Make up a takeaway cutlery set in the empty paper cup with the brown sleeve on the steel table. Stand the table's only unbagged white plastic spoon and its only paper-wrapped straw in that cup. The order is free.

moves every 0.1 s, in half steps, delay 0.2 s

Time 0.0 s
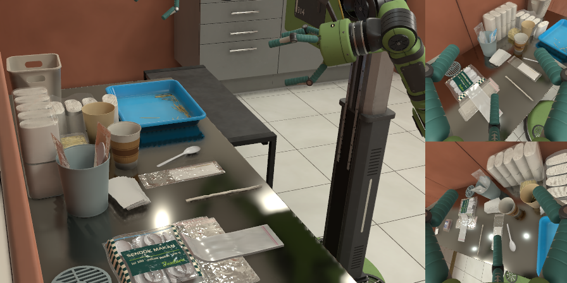C527 R458591637442544431426508567102e512598735 L535588520410532530517462591102e624623528

hold
R503510498498500494500
R511524494494498487493
R527552486488496469500
R544584478482496448497
R559606471474496429500
R569616468468498418496
R573610470465502413500
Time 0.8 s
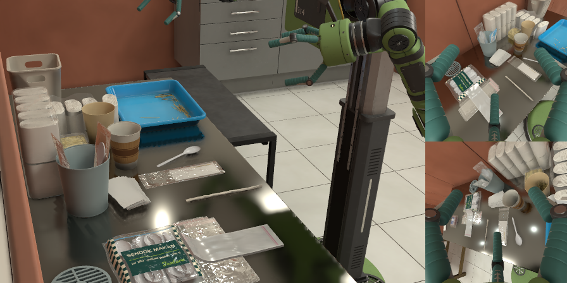C527 R461597635449547428427522565092e514600735 L535588520410532530517462591102e624623528

R573600473464506412497
R570588478464510412500
R566580481464514412497
R560572486465520413500
R553564489465524413497
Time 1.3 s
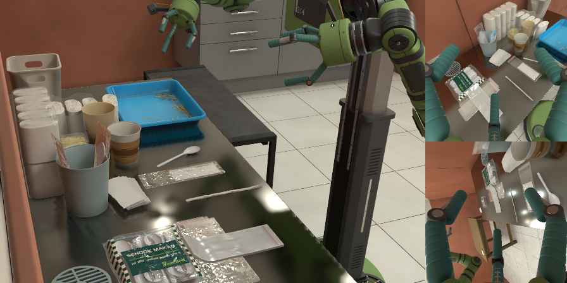C527 R475619629478550416457572554084e521610735 L535588520410532530517462591102e624623528

R542558492466528415500
R535552496464530416497
R526546497466534418500
R516542500465538420497
R507538502465542420500
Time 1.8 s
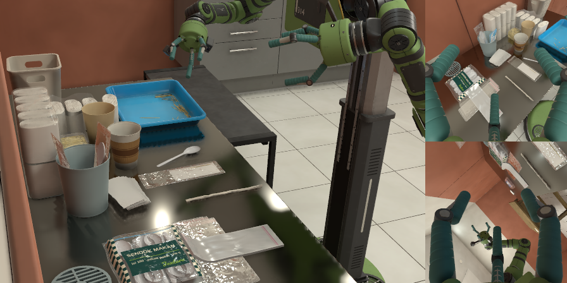C527 R485632627490537407515592535075e533619735 L535588520410532530517462591102e624623528

R498534504465544423496
R488530507463546424500
R480528510462546426500
R474528513459548428497
R471528515460550430494
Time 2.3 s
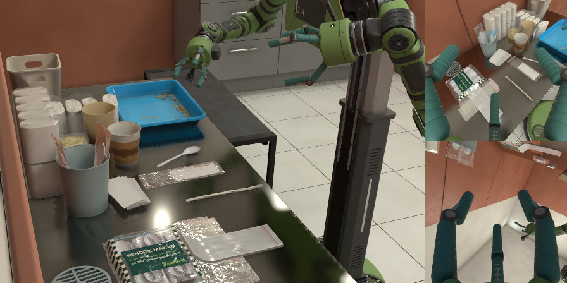C527 R486639627478521405568573501068e545626734 L535588520410532530517462591102e624623528

R468530518458550431500
R466530519457550432497
R465530517454550432500
R467532516452550433496
R466532512451548432500
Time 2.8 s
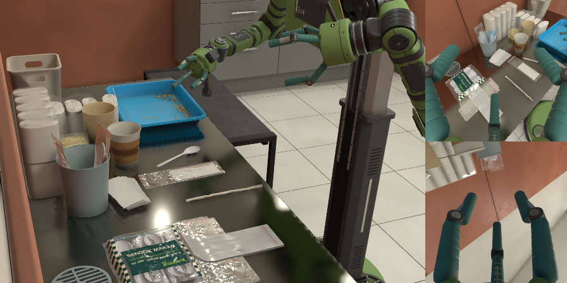C527 R481645630454510412587528458058e555630731 L535588520410532530517462591102e624623528

R468534508450546433496
R472536499450544433500
R475538491448542431496e486524470
R480538480448542431500e483528462
R484542470449540428496
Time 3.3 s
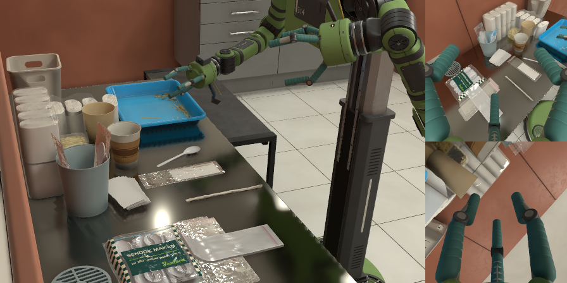C527 R474651633432509428567470433050e555633728 L535588520410532530517462591102e624623528

R491546459452538426500
R502552448455534423496
R520558435460530420500
R539564423464524416495
R556562415470518417500e478530430
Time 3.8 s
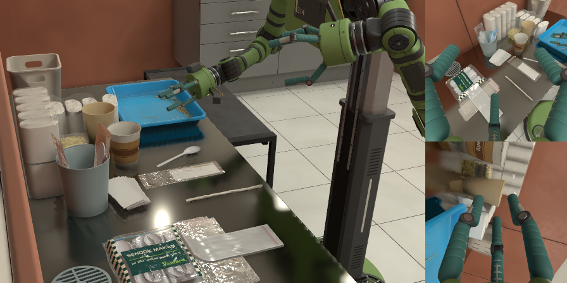C527 R471660627421524443521424439037e552639719 L535588520410532530517462591102e624623528

R566556415477512422500e476524435
R564542426485506436500
R551530445490502452500
R534518466495500471500
R518510484496500485497
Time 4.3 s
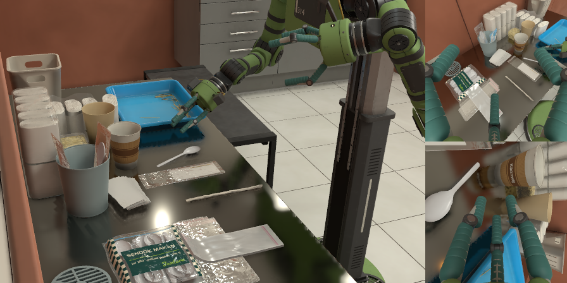C527 R481671611435552445469415457032e548645705 L535588520410532530517462591102e624623528

hold
hold
hold
hold
hold
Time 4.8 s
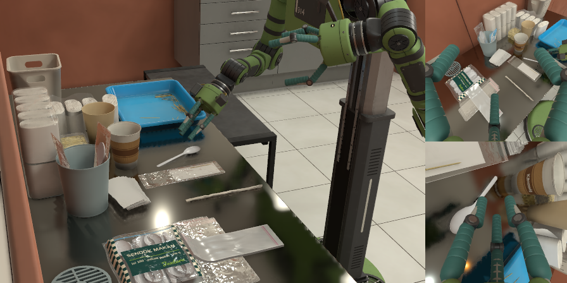C527 R485674607442559443458419459029e548646702 L535588520410532530517462591102e624623528

R493510495
R490522490
R486542486502498499500
R486554486
R490558490
R492550493
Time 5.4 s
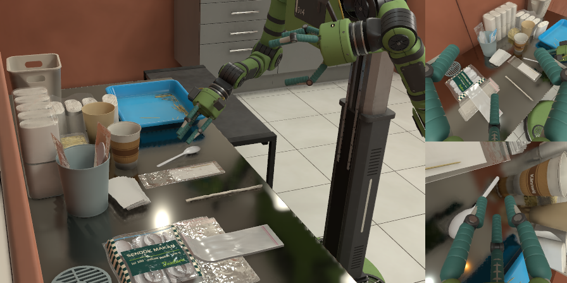C527 R483677605442559444458419459029e548647700 L535588520410532530517462591102e624623528

R496536498
R499524498500500500495
R500518500
R500516500501500502489
R500514500e499500498
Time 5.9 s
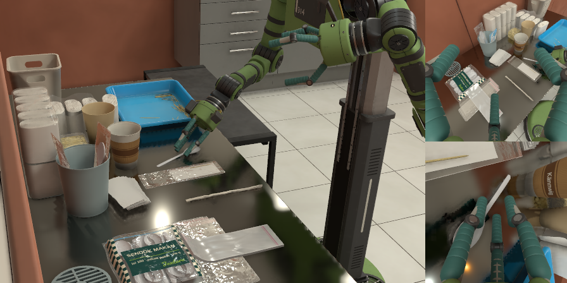C527 R482686604443559443458419458025e548648698 L535588520410532530517462591102e624623528

hold
hold
R500504500500500500493
R501504502
hold
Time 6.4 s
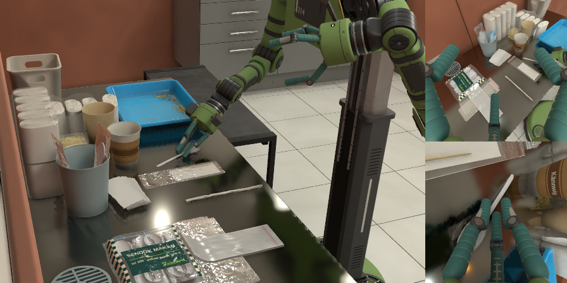C527 R482688604442559443458419458015e548648697 L535588521410532530517462591102e624623528

hold
R501494502
R501482502
R496448498505496503500
R489414493511488511500
R478388485523474525500e423480509
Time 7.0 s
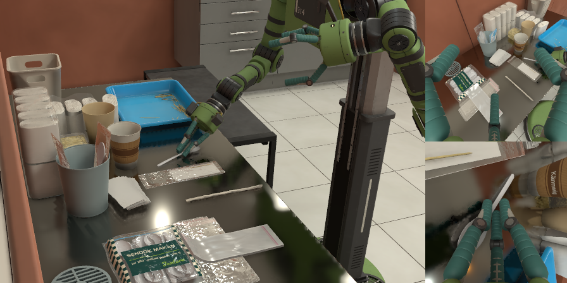C527 R482687604442559444458419458013e548648698 L535588520410532530517462591102e624623528

R467380478537460540500e394470505
R458382472547452550500e375458497
R454388470552446553500
R452394469553446555500
R454400470555446554500
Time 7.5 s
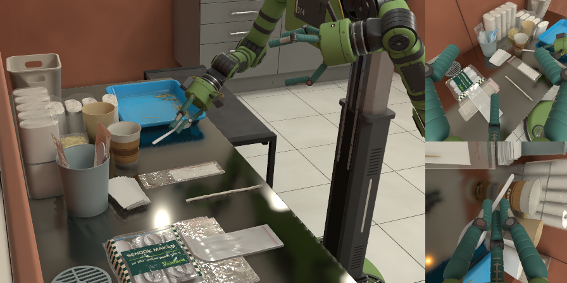C527 R477665601442558443487424436013e534644699 L535588520410532530517462591102e624623528

R452406472556446552500
R451412473560446550500
R446422474561444546500
R446430476565444540500
R443440479569444532500e409396459
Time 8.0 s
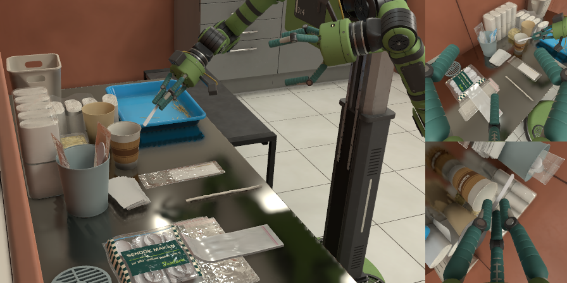C527 R467646595442559444538459417013e511631695 L535588520410532530517462591102e624623528

R441450483571444526500e419392452
R440460486573444519500
R439472490574444510500
R440482491575444502500
R438490493576444496500
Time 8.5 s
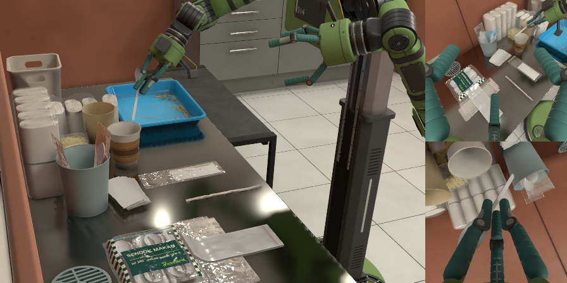C527 R456635591449573454572508431013e493611686 L535588520410532530517462591102e624623528

R439496494574442490500
R441498496572442484500
R445498498565446482500
R452498500555452482500
R463498501540462486500
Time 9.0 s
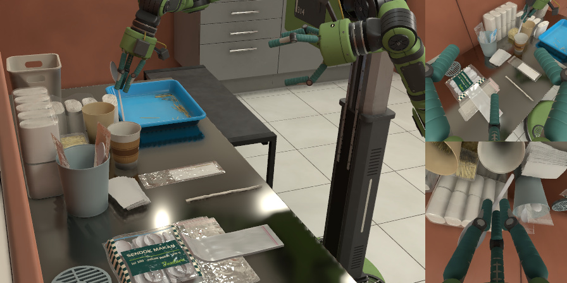C527 R443634590466592480592528475013e487593668 L535588520410532530517462591102e624623528

R475498504527474489500
hold
hold
hold
hold
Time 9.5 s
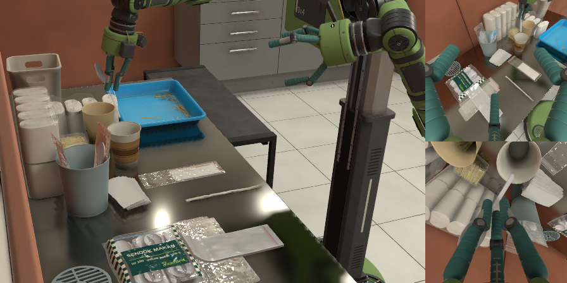C527 R437633590478597497597523502013e491583649 L535588520410532530517462591102e624623528

R497502500500500500500
hold
hold
hold
hold
R503512500
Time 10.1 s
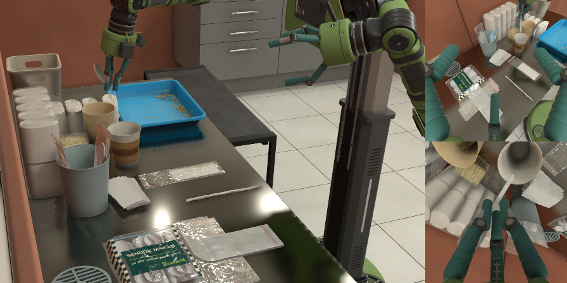C527 R437634590478597497597522502013e491582648 L535588520410532530517462591102e624623528

R507528499
R511556501
R514578502
R517598502
R518604501
R518602501
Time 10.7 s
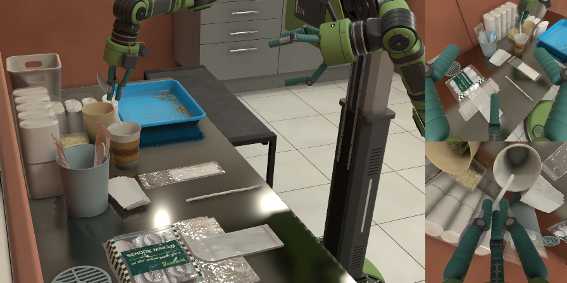C527 R439642590478597497597522502013e491586649 L535588520410532530517462591102e624623528

R517592499
R513578500
R511564501
R508550501
R507538499
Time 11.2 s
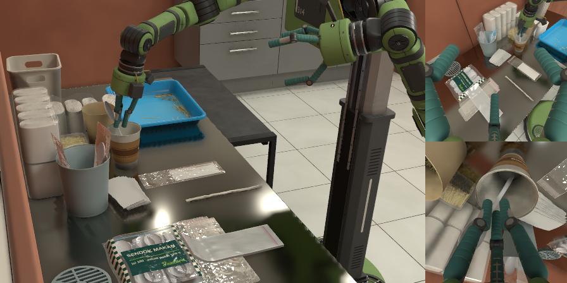C527 R442661590478597497597522502013e493597649 L535588520410532530517462591102e624623528

R506528501
R504518499
hold
R500504500500500500509
hold
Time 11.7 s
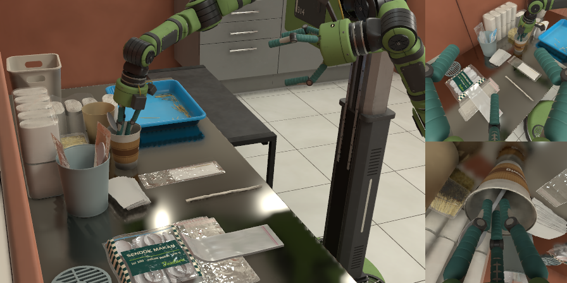C527 R443668590478597497597523502013e495600649 L535588520410532530517462591102e624623528

R500500500
hold
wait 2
R504486502
R507468502500500500503e485486520 L498500501499500498496
R516434508500500503500e472476545 L493500511498504491500
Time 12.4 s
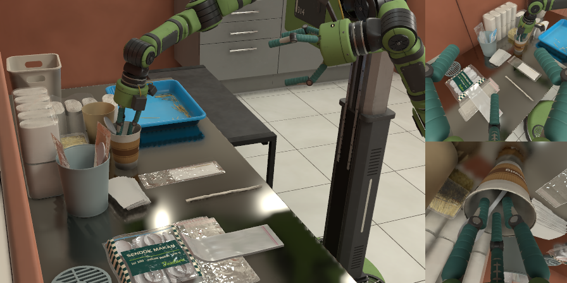C527 R443668590478597497597523502022e495601649 L535588520410532530517462591102e624623528

R524410517497500505520 L483502524498508481489
R528410536493500513500 L469504542498512466500
R532426556488498520500 L458508556500514454500
R531442572484498525520 L452514566499514447491e482368420
R532458579483498526500 L455528563502508445500e481362431
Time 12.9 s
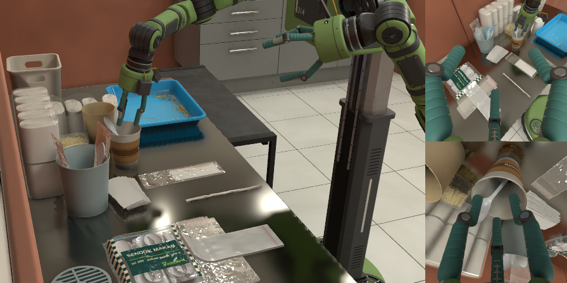C527 R446656592475597495597525502042e490597658 L533588523414540532517462591090e624618523

R530466581481498528500 L461542557505500445500
R530474581482498529521 L467554552508494445493
R533478591480498533500 L465576553521488455500
R537476608475498540525 L457598559540482466494
R542476617472498542500 L447610559559470487500
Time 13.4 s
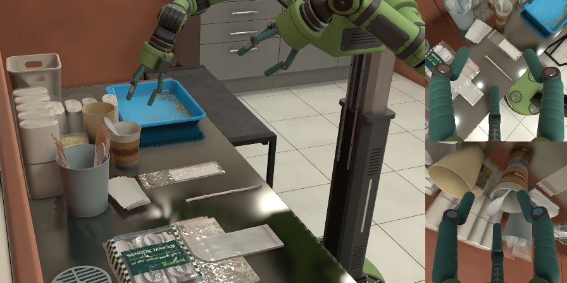C527 R453647607457589484590543499072e488598685 L524594535436567537506456590074e621590510

R541474613474498541509 L437602552570460508495e502496499
R535478590479498535500 L436584535573450529500e512570506
R525484561486498524500 L437566514571442538495e526602513
R516490533491498515500 L445554495565436543500e529606521
L452544482560430544494e523596523
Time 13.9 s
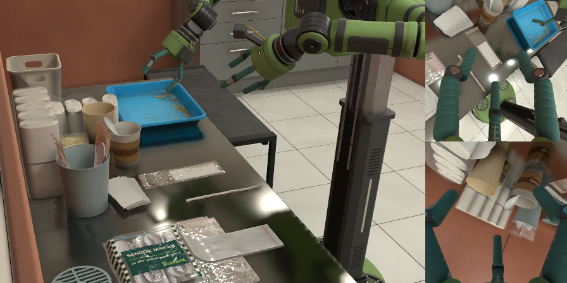C527 R460642628435570470575565491102e497599715 L514612547434558549486427567063e620576508

L465544484555430541500e509574518
R500500503 L483552488552434533500e502570519
L498566491546434523493e500580526
L516600495542430505500e503600539
L532626508537428489496e505616555
